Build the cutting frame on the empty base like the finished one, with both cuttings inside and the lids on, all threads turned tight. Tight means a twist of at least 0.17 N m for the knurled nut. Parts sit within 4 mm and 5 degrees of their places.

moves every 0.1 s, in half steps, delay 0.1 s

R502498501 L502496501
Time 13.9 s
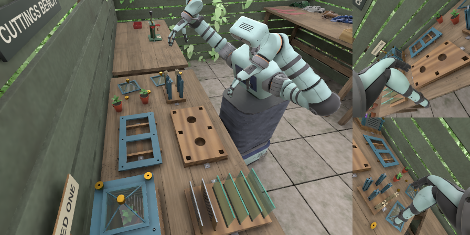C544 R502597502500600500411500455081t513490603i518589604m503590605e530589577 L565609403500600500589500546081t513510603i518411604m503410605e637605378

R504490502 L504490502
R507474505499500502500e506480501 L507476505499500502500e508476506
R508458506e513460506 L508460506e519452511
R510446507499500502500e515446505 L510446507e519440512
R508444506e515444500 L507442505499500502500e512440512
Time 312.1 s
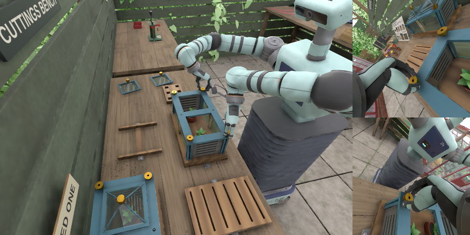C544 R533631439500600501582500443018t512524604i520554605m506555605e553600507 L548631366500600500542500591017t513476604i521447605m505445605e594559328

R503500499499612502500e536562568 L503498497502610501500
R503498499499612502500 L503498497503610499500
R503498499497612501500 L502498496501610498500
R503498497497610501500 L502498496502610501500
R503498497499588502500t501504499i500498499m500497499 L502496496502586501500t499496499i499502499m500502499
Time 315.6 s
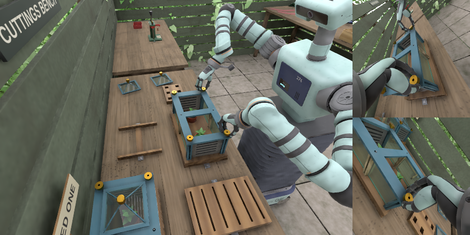C544 R533631439499600501416500446019t513523605i520554606m506555606e569566522 L548631365500600499567500426022t513477604i520444606m505442605e613614300

R501498498498500499500t500508497i499496498m500496498 Lt500494499i499506499m500506499
Rt500510497i499495498 Lt500497499i499504499m500505499
Ri499495499m499495499 Lm500502500
Rt500509498 Lt500496499
R502496501500508500500m500495498 L502498501500508500500t500495499i500503500m500502500
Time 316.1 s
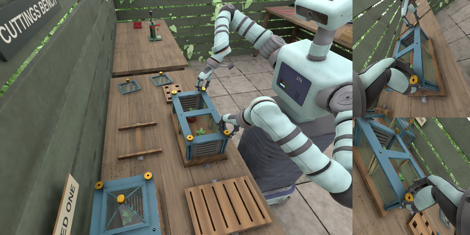C544 R533631439500600500416499445018t513524604i520553605m505555605e569566522 L548631365500600500569500427019t513477604i520445605m505445605e612614300

R502498501501548498500 L502498501501548498500m500503499
R503498499501592498500 L503498499501592498500t500494499i500504499
R501498498500610500500 L501498498500610500500t500493499i499505499m500504499
R501498498502614501500 L501498498500614500500t500492498
R503498499502616501500 L500498500500614500500i499505499
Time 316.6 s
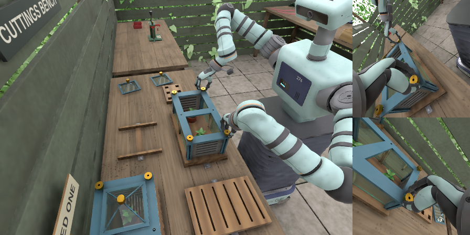C544 R533631439501600500402501521018t512524604i520553605m506554605e562561504 L548631365501600500496500400018t513476604i520445606m505445605e603608305

R502496501502616501500 L501498503501614503500
R502496501500614500500 L501498503501614503500m500504498
R504498502500614500500 L501498503499614502500
R504498502502614501500 L501498503499614502500
R502498501502614501500 L501496503499614502500
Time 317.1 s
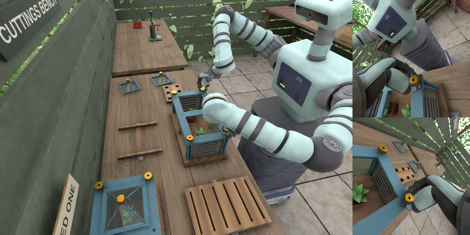C544 R533631439500600500475500597018t512524604i520553605m506555605e557562483 L548631365500600501409501458018t513476604i520446606m505445605e588589321

R502498501500612500500 L503496503499614502500
R502498501500612500500 L503498503499614502500
R502498501500612500500e481554509 L504498502499614502500
R502498501499612502500 L504496502499616502500
R502498501499612502500 L504496502499616502500
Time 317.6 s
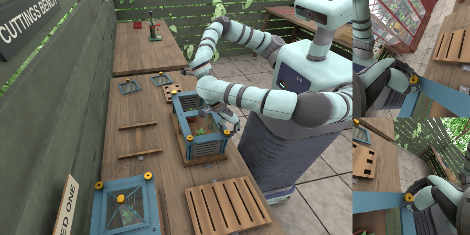C544 R533631439500600500567500574018t512524604i520553605m506555605e552574482 L548631365500600501414500552018t513476604i520446606m505445605e584569336

R502498501500612500500t503509498 L504498500498614499500
R502498501500612500500 L503498499498612499500e517474490
R502498501500612500500e503592573 L503498499500612500500
R502500501500612500500 L503496497502612501500
R503500499499614502500 L503498497500612500500
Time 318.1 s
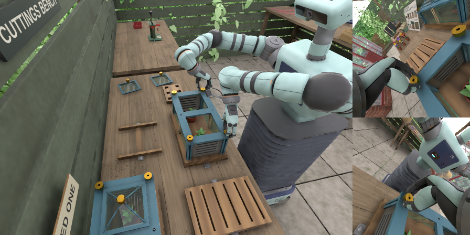C544 R533631439500600500597500477017t512524604i520553606m506556605e552597502 L548631366500600500507500600018t514477604i520446606m505446604e591560331

R503498499499616502500 L503498497500612500500t497492498m500502500
R501498498500614500500 L503498499503612499500t497491497
R501498498499614502500t504508498m499492497 L501498498503612499500t496492498
R498498499497606501500 L501498498500604500500t496494499
R498498499497566501500 L502498496500564500500t495494498
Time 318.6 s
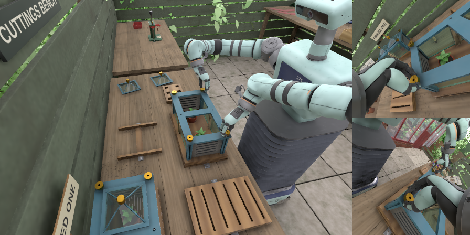C544 R533631439501600501525501403017t513526604i520554606m506557606e561612520 L549631366500600500591500541018t515476604i520446606m505446605e607563312

Rt502506498i499494498 L502498496502522501500t495492498m500503499
R498498499498504504500 Lt499494498m500502499
Lt500493498i500507498
Lt501493498
R500498500501498503500
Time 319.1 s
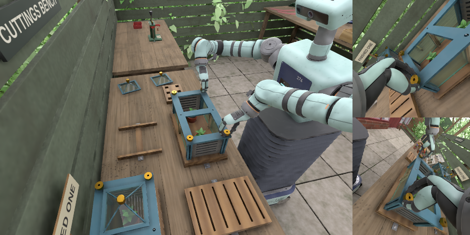C544 R533631439501600499505499400017t514525604i521553605m506556605e563613522 L549631365500600500597500523017t511476604i521445606m505447605e609564310

Li499506498
hold
L501498503
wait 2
R500498500501534503500 L502498501500534500500
R500498500501564503500 L502498501500564500500
R500496500501546503500 L502498501500546500500
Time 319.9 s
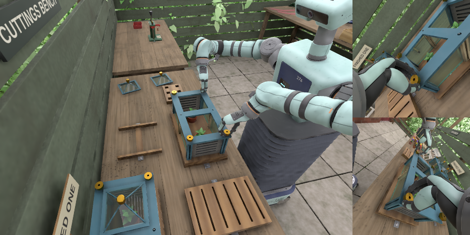C544 R533631439501600500481500402017t513525604i521553605m506556605e564613524 L549631365500600500600500499017t513476604i521444605m505447605e613566306

L500498500500516500500
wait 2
Rt502506499i498497499m500494498 Lt499495499i499506499
Rt501502500i499499500m500498500 Lt500498500i500502500m500501500
Rt500499500i500501500m500501500 L501498503t500501500i500499500m500499500
Rt500499500i500501500m500501500 Lt500501500i500498500m500498500
Rt500498500i500501500m500502500 Lt499502500i500498500m500497500
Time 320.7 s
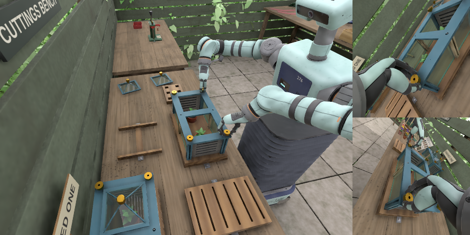C544 R533631439501600500474500403020t512523604i522555606m506557606e564613524 L548631365500600500600500492020t514477604i521443606m505447605e614566305

Rt500497500i500501500m500503500 Lt500502500i500497500m500497500
Rm500502500
Rt500499500i500501499
R503498499500492500500i499500499 L502496501500494500500t499500500m500498500
R502498501500456500500 L502496501500456500500t499501500i499500499
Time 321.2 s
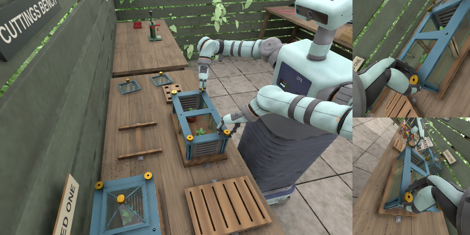C544 R533631439500600500475500403025t512521604i522557605m506559606e564613524 L548631365500600500600500493025t514479604i521440606m505443605e614566305

R502498501500416500500e479494469 L502498501500416500500
R499498502500398500500 L501498503500400500500m500499501
R500498500500396500500i500502500 L501498503500396500500
R501496498499396502500t501499500 L501496503497396501500
R503496499499396502500 L502496501497396501500
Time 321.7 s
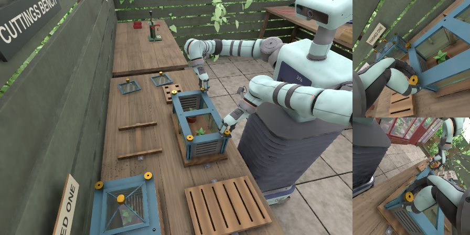C544 R532632439501600500555500416025t512521604i521558605m506559606e556605512 L548631365500600501574499567027t513480604i520440605m505441605e598561321

R503496499499396502500 L503496499498394499500
R503496497499402502500t500502501i499498501m500497500 L503496499498402499500t499498501i500501501m501503500
R503496497499440502500t500504501i499496501m500494500 L504498502500442500500t499496501i500507501m501505500
Rt500504500i499495500 L504498502500480500500t500495500i500505500m500506500
Rt500505500i500495500m500499500 Lt500494500i500507500m500506500
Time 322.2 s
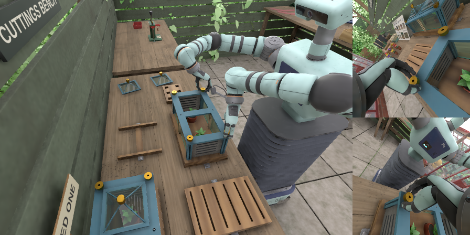C544 R532631439501600499597499477022t513523605i520557606m506557606e551594500 L548631365500600501506499600022t513478605i520444606m506444606e590561333

R502496501502500501500t500504499i500496499m499497499 Lt500492498i499504499m500503498
Rt501516495i499491497m499492496 Lt501480493i498509497m499509495
R502498501t503526490i498486495m499486494 Lt503470486i497514494m499515492
Rt503524490 Lt502477491i498510496m499512495
R504496502499502502500m500488495 L503496499499504502500t502477491m499512495
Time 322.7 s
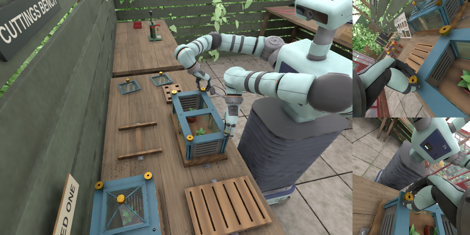C544 R532631439500600500597500477016t512526604i521555606m505554605e551593499 L548631366500600500506500600016t513475604i519448605m506446605e590561333

R504496502499516502500t504525489i497485494m500487494 L503496499499518502500t502478492
R504496502500532500500t504522491i497486495m500488495 L504496500500532500500t502476491
R504496502500538500500t505525489i497485495m499486494 L504496500500538500500t502473488i499512496m500513494
R502496501500540500500t506528487i497484494m499485493 L503496499500538500500t501474489i499511496
R503496499500540500500t508530486i496483494m499484493e508532523 L503496499500538500500t499474488i499512495
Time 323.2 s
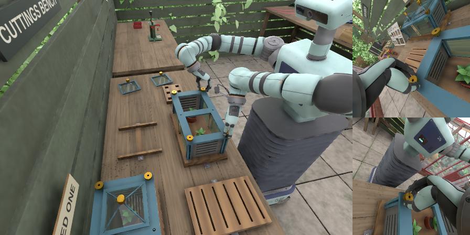C544 R532631439500600500590500456015t509527604i521554605m505555605e553598505 L548631366500600500530500596015t516474604i520447605m505447605e593560329

R503496499500538500500t509529486 L503496499500536500500t498471487i498514495m500514494
R502496501498524499500t511529486 L503496499500524500500t497470486i498515494m500514493
Rt511528487i497485494m500485493
Lt496471486
Rt512526488
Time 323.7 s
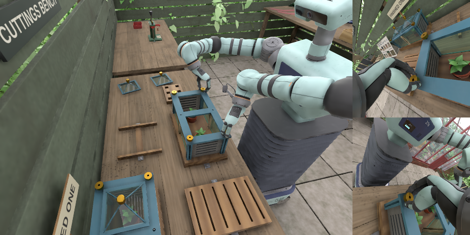C544 R533631439500600500578499438015t508527604i520554605m505555605e554603509 L548631366500600500549500587014t517474604i521447605m505447605e595560326

Ri498485495m500486494 Lt495472487i497514495m500513494
Rt512525489i498486495
R503496499502506501500t512525489 L501496498500506500500
R503496499502516501500 L501496498500514500500t494473487i497513495m499512494
R502496501500522500500 L503496499500520500500t493473488i497512496
R502496501499522502500t512524490m498487494 L503496499500524500500
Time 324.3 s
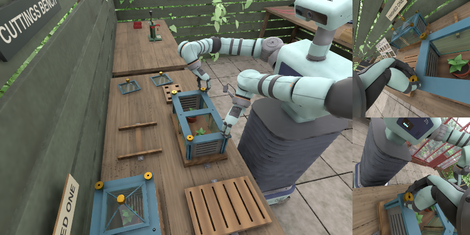C544 R533631439500600500573500432015t509526604i520554605m506555605e555604510 L548631366500600500554500584015t517474604i520447605m505447605e596560325

R502496501500522500500 L503496499500524500500
R502496501500522500500t513524490 L503496499500522500500
R502496501500522500500 L503496499500522500500t492473488i499514495
R502496501500524500500 L503496497500524500500
R502496501499518502500t514525489 L503496497502518501500
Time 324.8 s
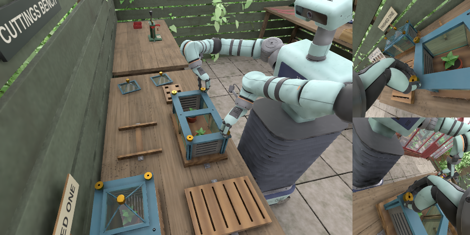C544 R533631439501600500558500419015t509527604i520554605m505555605e557607514 L548631366500600500571500571015t517474604i520447605m504447605e599560321

R502496501499510502500 Lt490473488i498513496
L503496499500504500500
hold
Lt489475488i498512495m500511495
R502496501500504500500t514526488i497484494 L503496497500504500500t489476489i498511496m501510496
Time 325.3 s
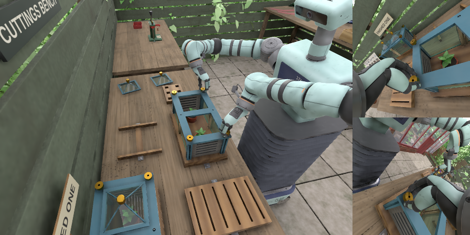C544 R532631439500600499554499416015t510527604i521554605m504554605e557607515 L548631366500600500575500566015t516474604i521447605m504447605e600560320

R502496501500512500500 L503496497500512500500i498510496
R504496500502512501500i496482493 L503496497500518500500t490475488
R506496501502506501500t514526487i496481492 L506496496500520500500
R504496500500506500500 L504496495500520500500t490474488m499512495
R504496502500512500500 L504496495500520500500t489472487i498510497m499513494
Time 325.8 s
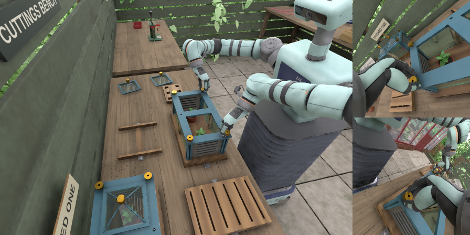C544 R532631439500600500548500412014t511528603i522555605m504552604e558608516 L548631366500600500583500556014t516475604i520449604m505446605e602561317

R504496502500512500500t514527487i495480492 L504496495500514500500t489471486i498510496m500514493
hold
Ri495478491 L504496495500504500500
R504496500 Lt489472486i498508497
hold
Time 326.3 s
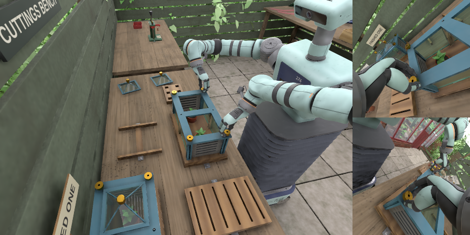C544 R532632439500600499543499410013t511528603i523555605m504551604e558609517 L548631366500600500587500549014t515474604i520451604m506446605e603561316

R506496501502502501500t507514495i495488496m500495498 Lt495486495i499502499m499507497
Rt499499500i498500500m500501500 Lt502500500i501498501m499500500
Rt499498500i499501500m500502500 Lt502501500i501497501m499499500
Rt500498500i499501500m500502500 Lt501501500i501497501m499499500
Rt501498500i499502500m500502500 Lt499501500i500497500m499498500
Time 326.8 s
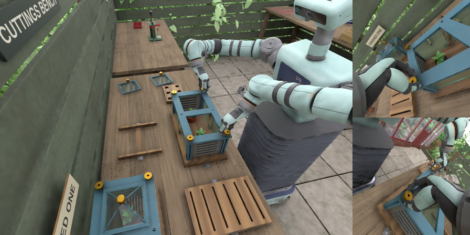C544 R532631439500600500542500409017t510526603i524558606m504554604e559608517 L548631366500600500587500549018t517477605i521449605m506444605e603561316

Rt501497500i499503500m500503500 Lt498502500i500497500m500497500
Rt502492501i498506500m501508501 Lt497507500i500492500m500494500
Rt503491501i498503500m501509501 Lt495507500i500491501m500496500
Rt502494501i498501500m502508501 Lt497504500i499491500
Rt501498500m501501500 Lt498501500i499497500
